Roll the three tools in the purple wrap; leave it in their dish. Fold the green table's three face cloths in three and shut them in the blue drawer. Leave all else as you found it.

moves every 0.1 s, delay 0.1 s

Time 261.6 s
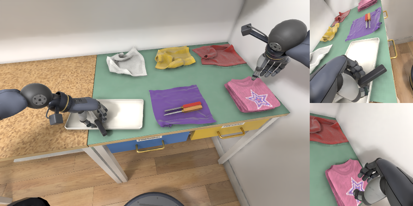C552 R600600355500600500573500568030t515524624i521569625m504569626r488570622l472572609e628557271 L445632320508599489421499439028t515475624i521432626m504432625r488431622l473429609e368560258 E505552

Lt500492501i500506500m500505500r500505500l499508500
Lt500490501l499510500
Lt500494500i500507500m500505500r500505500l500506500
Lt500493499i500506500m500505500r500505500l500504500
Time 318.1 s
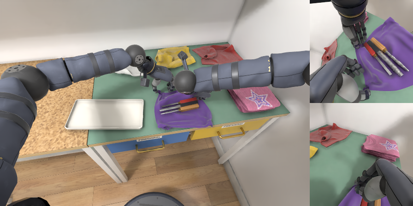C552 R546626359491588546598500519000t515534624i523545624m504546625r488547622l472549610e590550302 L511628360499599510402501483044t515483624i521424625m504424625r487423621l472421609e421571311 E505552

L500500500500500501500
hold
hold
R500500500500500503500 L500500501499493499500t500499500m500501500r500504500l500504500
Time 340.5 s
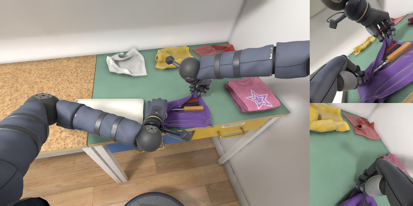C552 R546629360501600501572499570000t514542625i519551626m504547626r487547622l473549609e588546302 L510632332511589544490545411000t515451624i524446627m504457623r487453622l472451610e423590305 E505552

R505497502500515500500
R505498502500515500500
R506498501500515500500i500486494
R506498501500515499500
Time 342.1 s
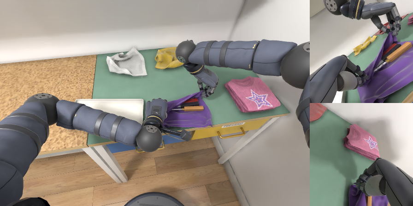C552 R555625357501600500599499485000t514542624i518553626m504547626r487547622l473549609e580551305 L510632332511589544490545411000t515451624i524446627m504457623r487453622l472451610e423590305 E505552

R501500498499503500500
hold
R499500500500500500500
hold
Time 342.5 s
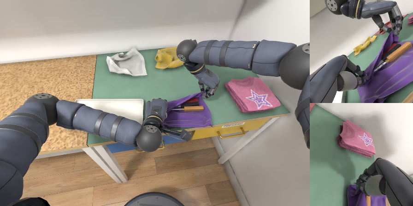C552 R556625355501600499597499477000t515543624i518553626m504548626r487547622l473549609e580552305 L510632332511589544490545411000t515451624i524446627m504457623r487453622l472451610e423590305 E505552

hold
hold
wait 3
R503500496503503503500
R506501492505506507500
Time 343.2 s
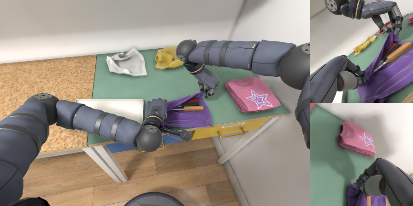C552 R556625355501600500597499477000t515543624i518553626m504548626r487547622l473549609e580552305 L510632332511589544490545411000t515451624i524446627m504457623r487453622l472451610e423590304 E505552

R507502491506508509500
R506503491506508509500
R505503491506508508500
R505503491505507508500
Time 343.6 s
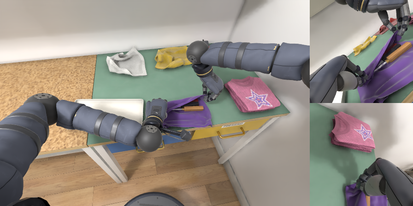C552 R558627351487599511592516465000t515543624i518553626m504548626r487547622l473549609e593552301 L510632332511589544490545411000t515451624i524446627m504457623r487453622l472451610e423590305 E505552

R505504491505506508500
R505506491505506508500
R505506492505506509500
R504506492504506509500
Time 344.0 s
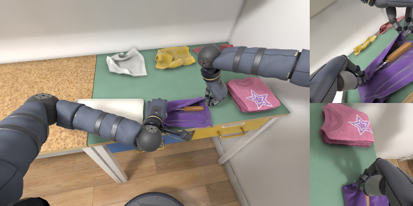C552 R560629348478596519587528459000t515543624i518553626m504548626r487547622l473549609e600552297 L510632332511589544490545411000t515451624i524446627m504457623r487453622l472451610e423590305 E505552

R504508491504506508500
R504508491504505507500e518503488
R502504495503503505500e510501493
Re503499497
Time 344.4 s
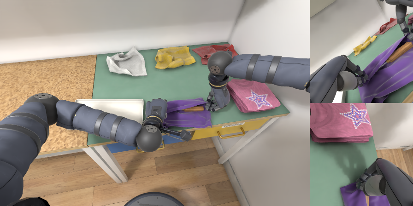C552 R561632345469591527579540455000t515543624i518553626m504548626r487547622l473549609e608555292 L510632332511589544490545411000t515451624i524446627m504457623r487453622l472451610e423591304 E505552

R500500500
R500500500
hold
R501501499
R501501497 L500500499
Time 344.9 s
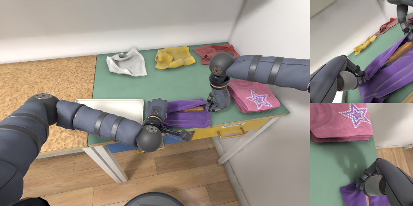C552 R561632345468591528579541455000t515543624i518553626m504548626r487547622l473549609e609555291 L510632332511589544490545411000t515451624i524446627m504457623r487453622l472451610e423591304 E505552

R501501496 L500501498
R501501496 L500501497
R502502496 L500501497
R502502496 L500501498
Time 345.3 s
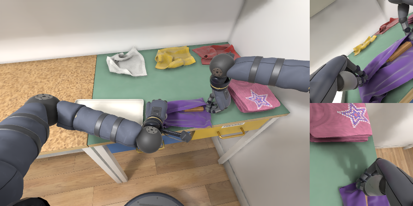C552 R561633344468591528579541455000t515543624i518553626m504548626r487547622l473549609e610555290 L510633331511589544490545411000t515451624i524446627m504457623r487453622l472451610e423591304 E505552

R501502496 L500501498
R501502496 L500501498
L500501498
hold
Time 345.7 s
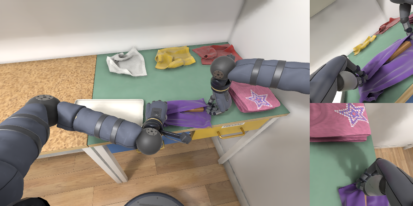C552 R562634342468591528579541455000t515543624i518553626m504548626r487547622l473549609e611555289 L510633330511589544490545411000t515451624i524446627m504457623r487453622l472451610e423592304 E505552

hold
hold
Rt502515493i502487495m501497497r500503500l499502500 Lt502487495i496514495m500499500r500498500l500497500
Rt501502497i502498498m500506499r500510501l499508501 Lt501502499i497503498m500491502r500492500l498489501
Rt500489500i502511501m500512501r500515500l499514501 Lt501516501i498493499m499481503r500488500l499485500
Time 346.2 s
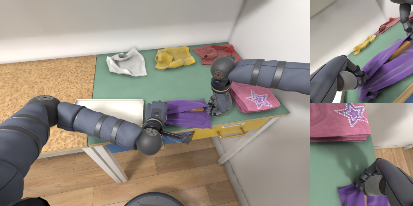C552 R562634342468591528579541455000t516543624i521553626m504549625r487551622l472552609e611555289 L510633330511589544490545411000t514451624i522444627m504456623r487450622l472447610e423592304 E505552

Rt499486501i500511500m500515501r501511500l500512500 Li499492498m500482502r500485501l500489500
Rt499487501i500511499m500512500r500508499 Lt500522501i499491497r500490500l501495499
Rt500494500i500504499m500506499l501505499 Lt500511500i500494499m501494500l501496499
Rt500499500m500502500r500503500 Lt500504500i500498500
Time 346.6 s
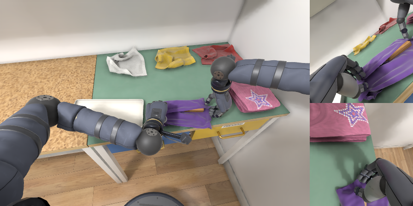C552 R562634342468591528579541455021t515529624i521565625m504565625r488563621l472564609e611555289 L510633330511589544490545411020t515471624i521435625m504437625r487436622l472436609e423592304 E505552

Ri500499500 Lr500499500
R501499499l500501500 Li500501500
hold
L500499499
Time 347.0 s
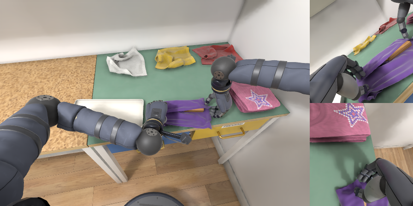C552 R562633342468591528579541455020t515529624i521564625m504565626r488565622l473566609e612555289 L510633330511589544490545411020t515471624i521435625m504436625r487435622l473434609e423592304 E505552

R501499500
R502499500 L500498500
R502498500 L500498500499500500500
R505497500499500500500 L498496498498501500500
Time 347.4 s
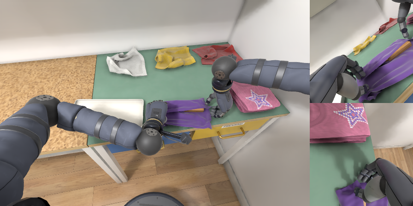C552 R563633342468591528579541455020t515529624i521564625m504565626r488565622l473566609e612555289 L510633330511590543490544411020t515471624i521436625m504436625r487435622l473434609e423592304 E505552

R508497500498499499500 L497493497497502500500
R510496500498498499500 L496491498496503500500
R509495500498497499500 L495491498496504501500e490488502
R508494499498494497500 L495491497495507502500e487485502
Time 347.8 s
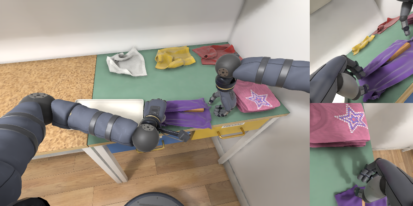C552 R567631342469592524581539456020t515529624i521564625m504565626r488565622l473566609e613554288 L508629329512592538486539409020t515471624i521436625m504436625r487435622l473434609e420588304 E505552

R507493499498490496500 L495491497495511503500e483481501
R506491499499488495500 L494490497495513504500
R505489499499487494500 L494490497495513504500
R505488499499487494500 L494489496495514504500
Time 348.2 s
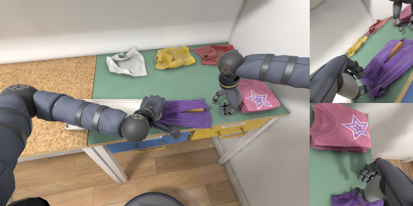C552 R570628341472594518589533467020t515529624i521564625m504565626r488565622l473567609e614552287 L506626327513595530470532410020t515471624i521436625m504436625r487435622l473434609e414582305 E505552

R505486499499487495500 L493488496495514504500
R504485498499487495500 L493487496494514504500
R504484497499487495500 L493487496495513505500
R503488498499491496500 L495491497497509503500
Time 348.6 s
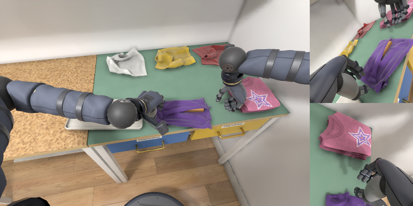C552 R572621340477597510596524488020t515529624i521564625m504565626r488565622l473567609e615547286 L503620325511598519448522418020t515471624i521436625m504436625r487435622l473434609e404570303 E505552

L498496499498504501500
L499500500
hold
hold
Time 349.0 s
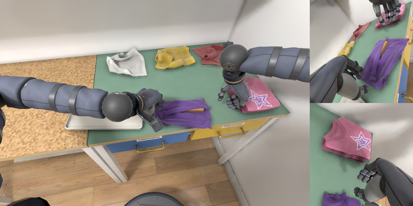C553 R572620340478597509597523491020t515529624i521564625m504565626r488565622l473567609e614546286 L502619325511598516444520419020t515471624i521436625m504436625r487435622l473434609e402568302 E505552

hold
R497500495499498500500t500495500i500505500m500504500r500505500l500505500 L502501499500506501500t500505500i500495500m500495500r500495500l500495500e497494500
R495500491499497499500 L504503498499513502500
R494500490499497499500 L504503498499515502500
R494501490499497499500 L504503498499515503500
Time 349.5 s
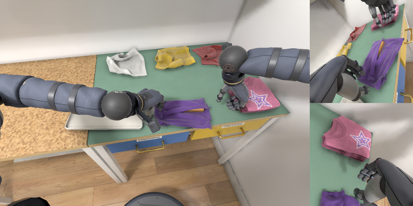C552 R571620338479597508597522493027t515526624i521568625m504568626r488569622l473570609e614546286 L503620324511598515437518425027t515474624i521432625m504432625r487431622l473430609e401566302 E505552

R494501490499496499500m500501500 L504503497499516503500
R494501490499496499500 L505503497498516502500
R494501490498497499500 L505504497498515502500
R494501490498497499500 L505504498499515503500e505484505
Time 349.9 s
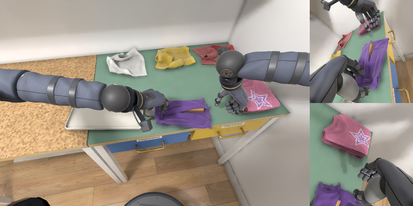C552 R568621333480598505598520498030t515524624i521569625m504569626r488570622l473571609e614546286 L505622323510599510419514444030t515476624i521431625m504431625r487430622l473429609e401561303 E505552

R494501490499497499500 L504503498499515503500
R494500490499497499500 L504502498498515502500
R494500490499496499500e498496501 L504503497498515502500
R494501490498496499500 L504504497499516503500
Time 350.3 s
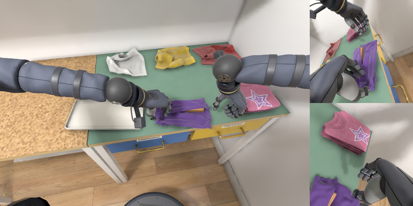C552 R566621328481598502598519502030t515524624i521569625m504570626r488570622l473571609e614545286 L507623322508600506407509464030t515476624i521431625m504431625r487430622l473429609e404554305 E505552

R494501490498497499500 L504504497499516503500
R494500490499497499500 L505503498498515503500
R494501490499497499500 L505503498498515503500
R494501490499496499500 L505503497499515502500e511498505
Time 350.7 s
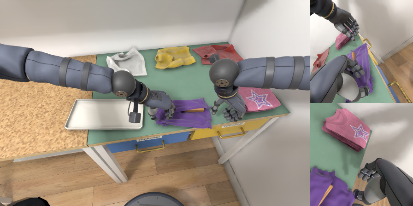C552 R564621324483599500598517507030t515524624i521569625m504570626r488570622l473571609e613544287 L509624320505600502402505483030t515476624i521431625m504431625r487430622l473429609e409549307 E505552

R494501490498496499500 L504503497499515502500e511504505
R494500491 L504503498499515502500e507508504
R496500494499499500500 L503502498499510501500
hold
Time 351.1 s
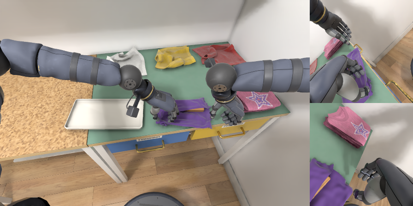C552 R561621320484599497598516511030t515524624i521569625m504570626r488570622l473571609e612544288 L511625319502600500400502508030t515476624i521431625m504431625r487430622l473429609e414550309 E505552

hold
hold
R496500496503494496500 Lt500495500i500504500m500505500r500505500l500505500
R493500493505487492500 L500500500501500500500
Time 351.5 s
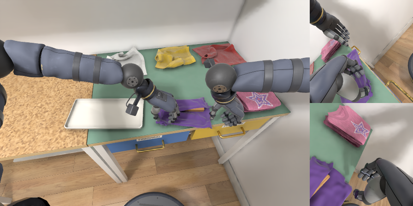C552 R561621319485599497598515512030t515524624i521569625m504570626r488570622l473571609e611544288 L511625319501600500400501509030t515476624i521431625m504431625r487430622l473429609e413550309 E505552

R491501492506485491500 Li500504500
R492502493507486491500e486494511 L499501500501500500500i500501500m500501500
R493502493506486491500 L500502500502500500500t500492498i500503499m500502499
R494503494506485491500 L500502500t500497499i500501500m500501500
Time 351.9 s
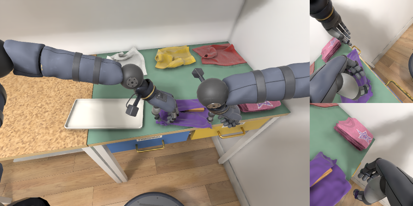C553 R558622317497600503595502532030t515524624i521569625m504570626r488570622l473571609e607543292 L511626319501600501400501509021t515471624i521435625m504436625r487435622l473433609e414550310 E505552

R495504495506485491500 L500502499501500500500t500492498i500504499m500503499
R496503496506486491500 L500502500t500502500i500499500m500499500
R496504496506486490500 L500502500501500500500t499504502i500499501
R496505496506486490500 L500503500
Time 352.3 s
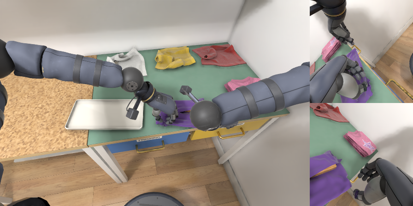C552 R556624315510598515583484554030t515524624i521569625m504570626r488570622l473571609e598543297 L511628319501600503400501509014t515466623i521437624m504437625r487435622l473433609e414550310 E505552

R497505497507486491500 L500503500502500499500t500503501
R499506498507486491500 L500503500
R499506497506486491500 L500503500501500500500
R499506498506486491500 L499504499501500500500
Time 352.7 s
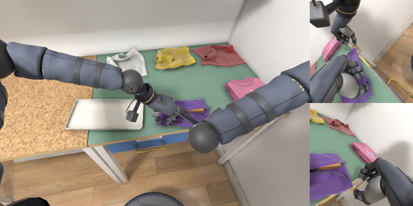C552 R555626314519594528566467567030t515524624i521569625m504570626r488570622l473571609e591545301 L511629319502600505400502509019t515470625i521436626m504436625r487435622l473433609e414550310 E505552

R499507498506486491500 L499504499501500500500
R499507499505487492500 L500504500501500500500
R501509501503492495500 L501505500
R503511503501497498500 L500507500
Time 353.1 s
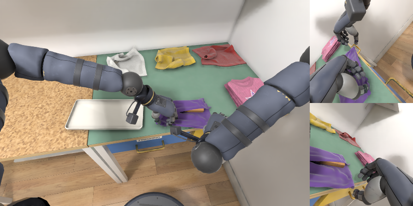C552 R555629314524589539548455575030t515524624i521569625m504570626r488570622l473571609e585547303 L511631319502600506400501509019t515470624i521436626m504436625r487435622l473433609e414551310 E505552

R504512505 L500508500
R504511506 L500508500
R503510506 L500507500
R502508505 L500505500
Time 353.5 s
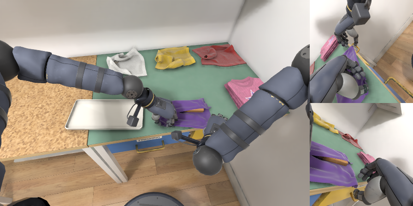C552 R557634316524588540545453576030t515524624i521569625m504570626r488570622l473571609e584550304 L511634319502600506400502509019t515470624i521436626m504436625r487435622l473433609e415553310 E505552

R501506504 L500504500
R501505503 L500504499
R500503502
Lm500500501
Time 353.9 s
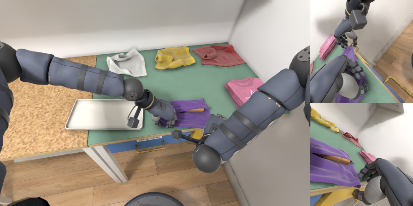C552 R557637318524588540546453576030t515524624i521569625m504570626r488570622l473571609e584551304 L511636319502600506400502509019t515470624i521436626m504436625r487435622l473433609e415554310 E505552

hold
hold
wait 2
Rt500505500i500495500m500494500r500495500l500495500 Lt500495500i500506500m500505500r500505500l500504500
hold
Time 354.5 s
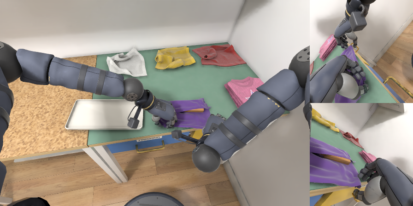C552 R557637318524588540546453576029t515524624i521569625m504569626r488570622l473571609e584551304 L511636319502600506400502509019t515470624i521436626m504436626r487435622l473434609e415554310 E505552

Rt500505500i500495500m500494500r500495500l500495500 Lt500494500i500506500m500506500r500505500l500504500
Rt500505500i500495500m500494500r500495500l500496500 Lt500495500i500507500m500505500r500505500l500504500
Ri500495500m500494500r500495500l500496500 Lt500495500i500507500m500505500r500505500l500504500
Rt500504500i500495500m500494500r500495500l500496500 Lt500495500i500508499m500506500r500506500l500504500
